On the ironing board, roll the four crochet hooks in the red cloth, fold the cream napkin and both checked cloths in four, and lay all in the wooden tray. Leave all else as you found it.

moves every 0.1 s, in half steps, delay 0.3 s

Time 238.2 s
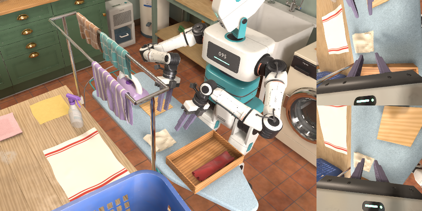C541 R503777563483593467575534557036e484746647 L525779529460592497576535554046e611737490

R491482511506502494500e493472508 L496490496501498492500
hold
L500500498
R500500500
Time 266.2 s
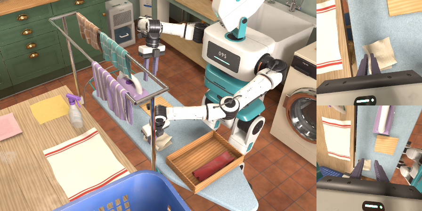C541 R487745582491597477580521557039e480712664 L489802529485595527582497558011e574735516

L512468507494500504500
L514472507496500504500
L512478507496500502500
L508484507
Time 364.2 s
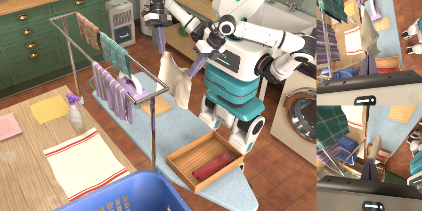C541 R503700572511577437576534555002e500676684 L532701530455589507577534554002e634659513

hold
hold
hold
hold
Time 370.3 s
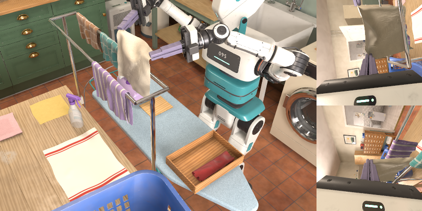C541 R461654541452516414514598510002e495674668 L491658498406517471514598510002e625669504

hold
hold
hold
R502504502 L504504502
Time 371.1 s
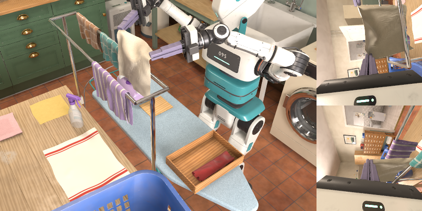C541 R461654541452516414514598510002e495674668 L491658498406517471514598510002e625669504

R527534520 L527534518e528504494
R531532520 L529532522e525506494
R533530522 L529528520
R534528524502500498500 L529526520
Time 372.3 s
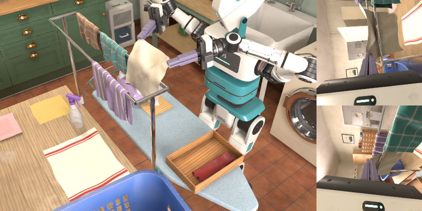C541 R479672554452517414515598511002e496681683 L508675510406518471515598511002e639674499

R519546513502500498500 L517540511e497532480
R513548509502500498500 L511540509500500498500e493534479
R508548505502500498500 L506540504500500498500e489534481
R502548500502500498500 L502540502502500498500e487534483
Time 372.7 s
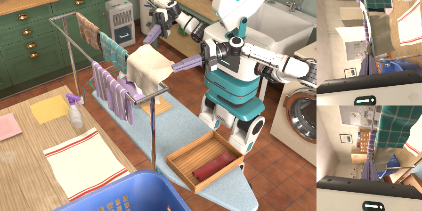C541 R485680558452519414517598512002e496684686 L512681513406519471516598512002e641679497

R498548500502500498500 L500540500502500498500e487536483
R498544498502500498500 L498538498e487538483
R496538498500500498500e484528495 L496532498e487534485
R496528498e484530493 L496522498500500498500e489526489
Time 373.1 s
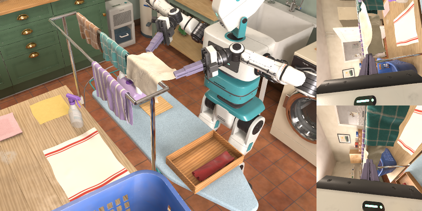C541 R487692559452520414518597513002e494687687 L514692515407522471518597513002e639686492

R496516498e490518495 L496514500e492518493
R498506498
L502502500
hold
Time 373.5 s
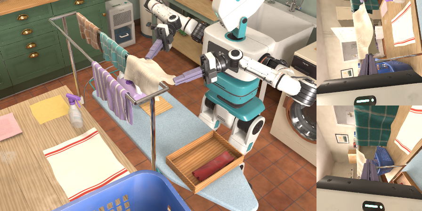C541 R486700559453522415520597514002e491693686 L514699514407523471519597514002e636693489

R500500500
hold
hold
hold
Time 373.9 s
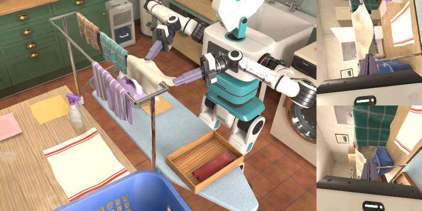C541 R486701559453522415520597514002e491694686 L514699514407523471520597514002e636694489

hold
hold
hold
hold
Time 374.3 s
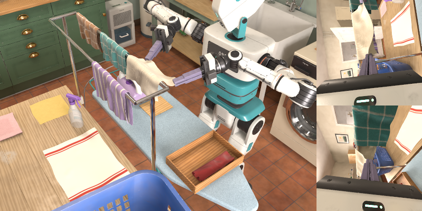C541 R486701559453522415520597514002e491694686 L514700514407523471520597514002e636694489

hold
hold
hold
hold
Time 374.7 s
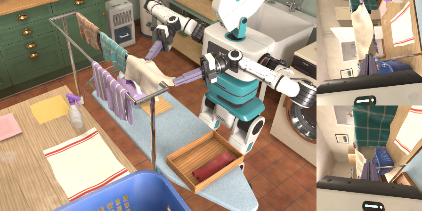C541 R486701559453522415520597514002e491694686 L514700514407523471520597514002e636694489

hold
hold
hold
hold
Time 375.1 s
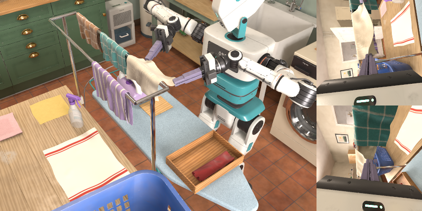C541 R486701559453522415520597514002e491694686 L514700514407523471520597514002e636694489

hold
hold
hold
hold
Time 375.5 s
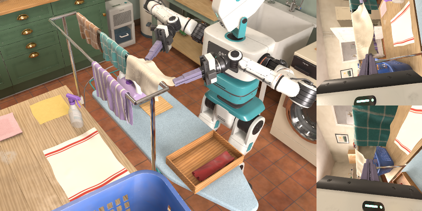C541 R486701559453522415520597514002e491694686 L514700514407523471520597514002e636694489

hold
hold
hold
R500502500500500500510 L500502500500500500510
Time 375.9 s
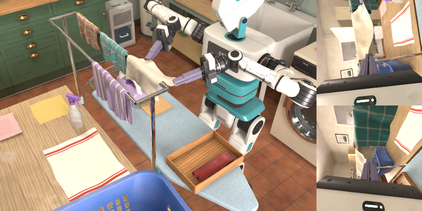C541 R486701559453522415520597514002e491694686 L514700514407523471520597514002e636694489

R500506500500500500518 L500504500500500500518e496512496
R500510500 L500508500e494518494
R504512502502500498531e496510500 L502510502502500500520e496516494
R513510511507500492500 L511512511507500492500
R523508518513500485524 L523514518511502485506
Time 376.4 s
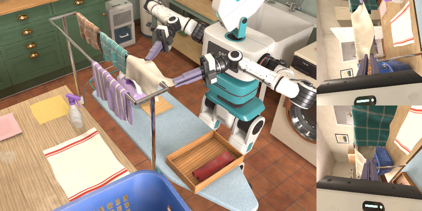C541 R486702559453522415520597514002e491694686 L514700514407523471520597514010e635696488

R529502520515502481500 L533514522515502481500
R529502514515504481507 L538514525518504479505
R520498501515508485500 L537516519521512483500
R509492491515508489507 L533516510523516488504
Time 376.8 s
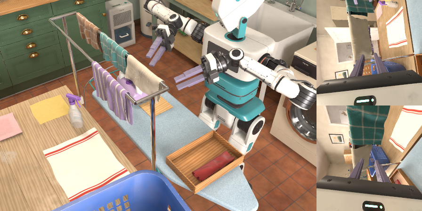C541 R490704562455531417527594520043e491694686 L517703517409532474527594520036e636696488

R509484481513508493500 L534518502523518490500
R510482477511510493508 L534518500523518492505
R510480475511510493500 L536518497525518492500
R510478471513508493507e516452449 L536518495525518490504
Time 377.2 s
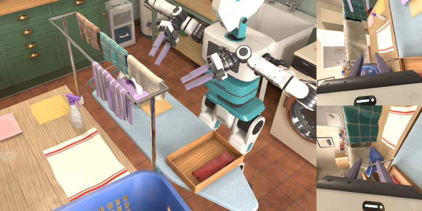C541 R493703561454545423538588529057e492686681 L525707521412545488540586531045e643697488

R510478469513508493500e520454447 L535520492523520490500
R510480471513508493507e520460447 L534520494523520490505
R510482473511508493500 L532520496525518490500
R508484474511508493507 L528518500525518490504
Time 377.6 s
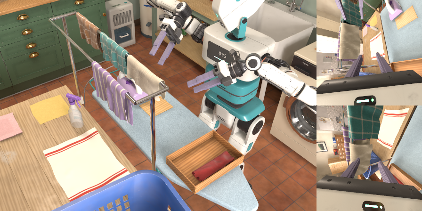C541 R496698555452554431545583534072e495676670 L533710520415552509551576540054e654704489

R506486476510508497500 L524518502525516492500
R506488478508508499507 L522518502527512492503
R506490478508508501500 L522520504529510492500
R503490480506506500507 L522518506529508492504
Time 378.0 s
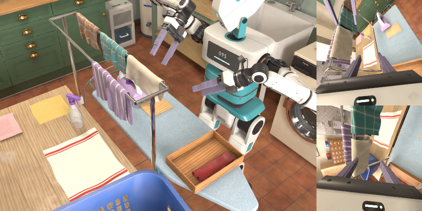C541 R498694549451563439552576538086e499668658 L540715519421554531562564545063e660710489

R501490480506506500500 L520518503529508492500
R501490480508508501507 L518518503527510492503
R501492480508508501500 L518520503528510494500
R503494480508506501507 L518520503528508494503
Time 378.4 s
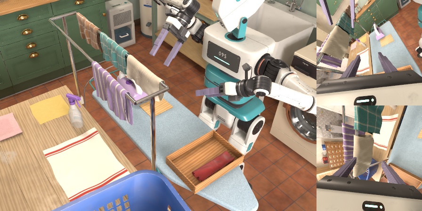C541 R499692545449566445554574539100e503663649 L545718520427550546568552552070e663714490

R501494482508506501500 L516520505529508492500
R499494482506506500505 L512520505527510492503
R499496484506506500500 L510518505525508492500
R499498486506506500500 L508516505523506494500
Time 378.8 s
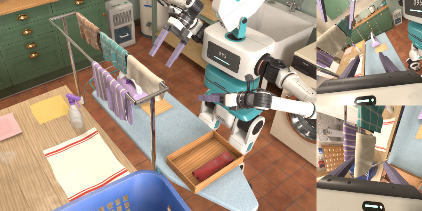C541 R500690540446570454557571541114e508661640 L549723521433541562575534557076e665717491

R501498490 L506512504516506497500
R500498494502502500500 L504506502508504499500
hold
L500500500500500498500
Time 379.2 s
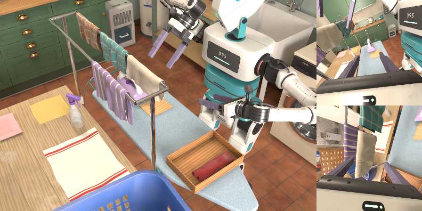C541 R499689537444572459558569542119e512659633 L551727522439531573579519558079e664719490

hold
hold
R494500496500500498500
R489502491
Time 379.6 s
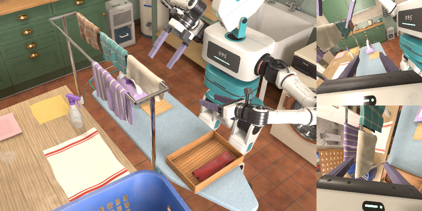C541 R499689536443572460559569542119e513659632 L551727522441530574580517557079e663720490

R477506484502500496500
R467508478505500492500
R464512473507500490500
R462516471507500490500
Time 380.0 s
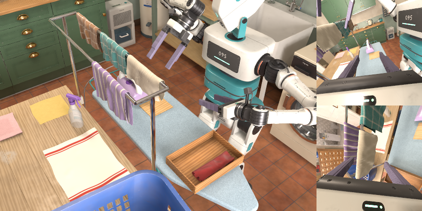C541 R498689535444573460559568542119e513660631 L551727522440531574580517557079e663720490

R464520473505500490500
R467524478505500490500
R473530480507500490500
R475538482509500491500
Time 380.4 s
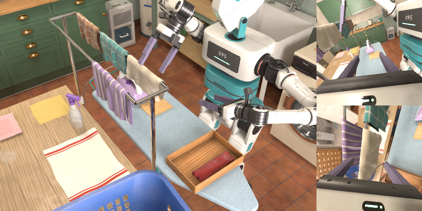C541 R489693529450579465565561546119e512664624 L551727522440531574580517557079e663720490

R477546482507500488500
R479550484507500488500
R483550489507500490500
R489544491507500492500
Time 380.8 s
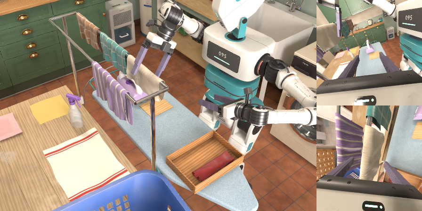C541 R483700525457585469569553549119e512669616 L551727522440531574580517557079e663720490

R494532496504500494500
R496520498502500496492
R494506498
R494500496
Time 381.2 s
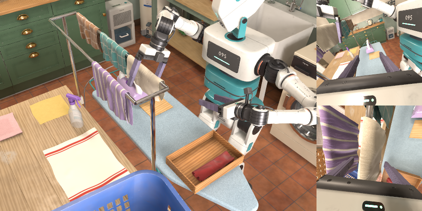C541 R480711522464589474573545552119e510675611 L551727522440531574580517557079e663720490

R492496493500500500492
R490494493
R492494493500500502492
R492494493
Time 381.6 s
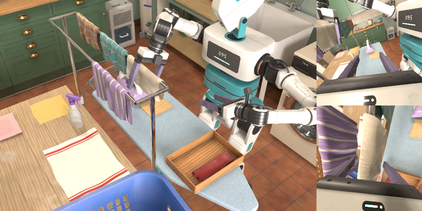C541 R479712522465590475574543552105e510676610 L551727522440531574580517557079e663720490

R490494495500500500492
R492496495
R494498496500500500492
R496498496
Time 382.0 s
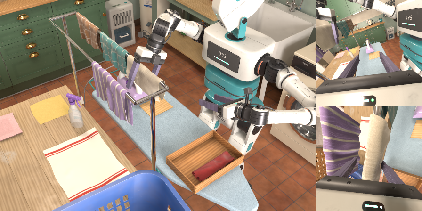C541 R477711520464590475573544552089e512677607 L551727522440531574580517557079e663720490

R498498498500500500492
hold
R500500500500500500492
hold
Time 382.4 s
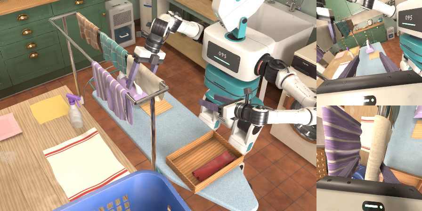C541 R476710519465590475573544552073e514678605 L551727522440531574580517557079e663720490

R500500500500500500492
hold
R500500500500500500492
hold
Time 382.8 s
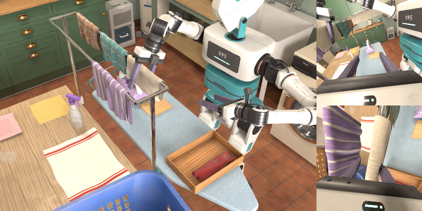C541 R476710519465590475573543552057e514678604 L551727522440531574580517557079e663720490

R500500500500500500492
hold
R500500500500500500492
hold
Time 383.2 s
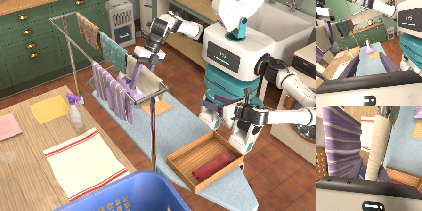C541 R476710519465590475573543552041e514678604 L551727522440531574580517557079e663720490

R500500500500500500494
hold
hold
hold
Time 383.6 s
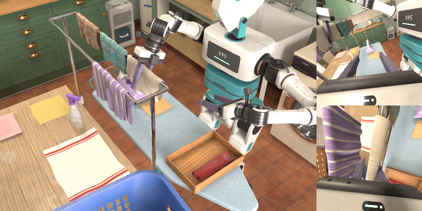C541 R476710519465590475573543552027e514678604 L551727522440531574580517557079e663720490

hold
hold
hold
hold
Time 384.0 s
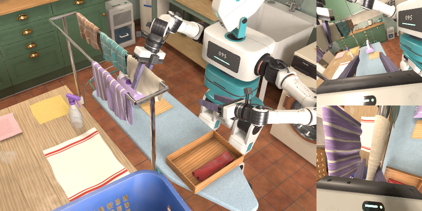C541 R476710519465590475573543552026e514678604 L551727522440531574580517557079e663720490

R500500500500500500497
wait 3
R500500500500500500497
hold
R498498500500500500497
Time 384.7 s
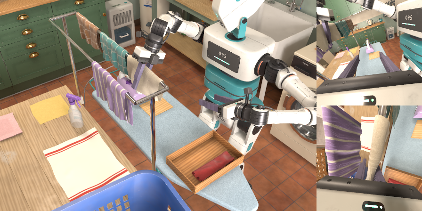C541 R476710519465590475573543552023e514678604 L551727522440531574580517557079e663720490

hold
R496498500500502500497
hold
R496500500500500498497
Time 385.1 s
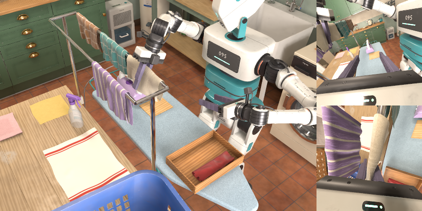C541 R476710519464590474573544552018e514678605 L551727522440531574580517557079e663720490

hold
hold
hold
hold
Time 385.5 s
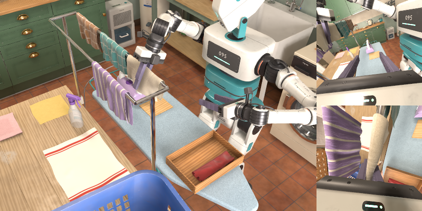C541 R476710519464589474573545552016e513677606 L552727522440531574580517557079e663720490

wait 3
R496496502
R498494504
R501486508
R503478510
R507470511500502500500
R509468509
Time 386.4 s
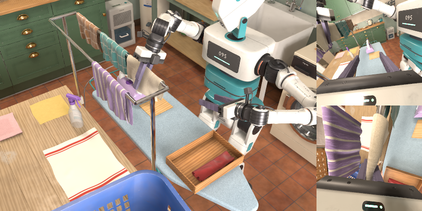C541 R476710519464590474573544552016e513677606 L551727522440531574580517557079e663720490

R509466509500500500500
R509466509498500502500
R509466509
R509466509498502502500
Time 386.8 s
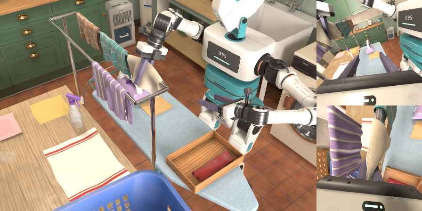C541 R478705521463589474573545552016e515675606 L551727522440531574580517557079e663720490

R510466507
R509466509498500502500
R509466509498500504500
R509466509
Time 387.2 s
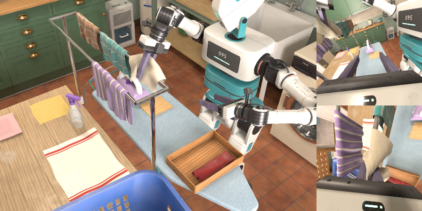C541 R480699523462589473572546551016e517672608 L551727522440531574580517557079e663720490

R511468509498500504500
R512468507496500504500
R509470509
R509470509498502502500
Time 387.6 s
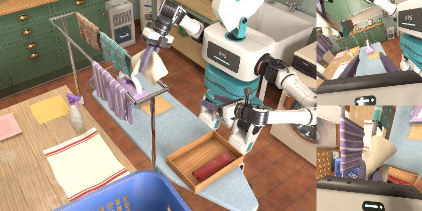C541 R483693525461588473572548551017e519670609 L551727522440531574580517557079e663720490

R508482503500500502497
R504494500500500502500
R502498502
R500500502
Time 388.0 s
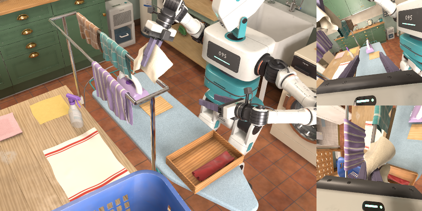C541 R485687527459587471571550550014e521667610 L551727522440531574580517557079e663720490

R500500500500500500497 L500500500
hold
R500502500500500500497
hold
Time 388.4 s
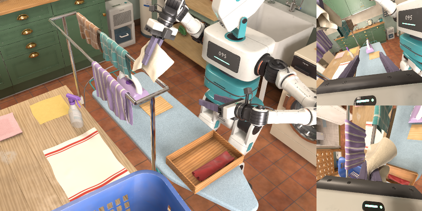C541 R486685527458586471570551549011e521666610 L551727522440531574580517557079e663720490

R500500500
hold
hold
R500502500500500500508
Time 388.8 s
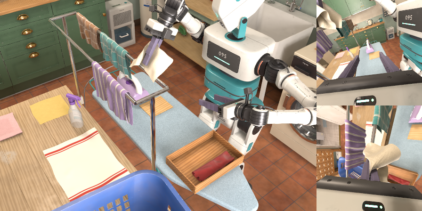C541 R486685527458586471570551549003e521666611 L551727522440531574580517557079e663720490

hold
hold
hold
hold
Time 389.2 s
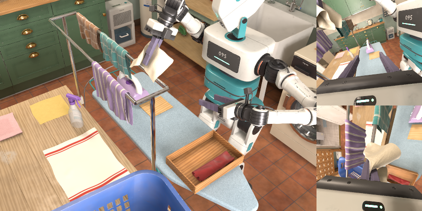C541 R486685527458586471570551549003e521666611 L551727522440531574580517557079e663720490

hold
hold
hold
hold
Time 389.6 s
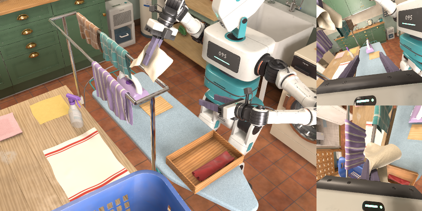C541 R486685527458586471570551549003e521666611 L551727522440531574580517557079e663720490

hold
hold
hold
hold
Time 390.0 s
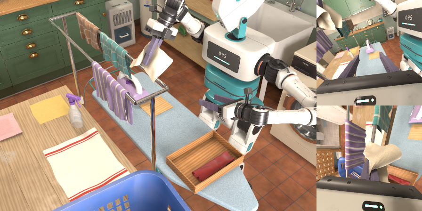C541 R486686527458586471570551549003e521666611 L551727522440531574580517557079e663720490

hold
hold
R502494502498498502504
R506488504496498506500
R511476509491496511500
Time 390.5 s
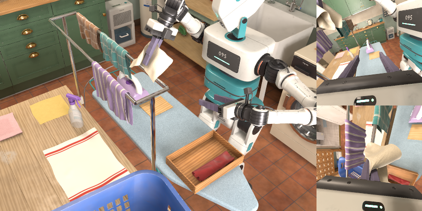C541 R486685527458586471570551549003e521666611 L551727522440531574580517557079e663720490

R517466511487494515500
R519462515485492519500
R521466518482490521500
R523476516483486519500e479480573
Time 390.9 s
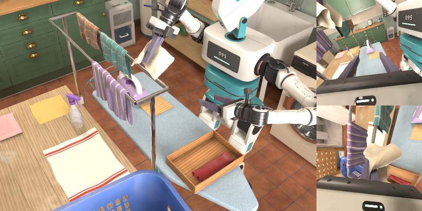C541 R487683528454583467567556549003e519664616 L551727522440531574580517557079e663720490

R521486514483482517500
R521496514483478513500
R521502512485476509500
R519506513485474509500
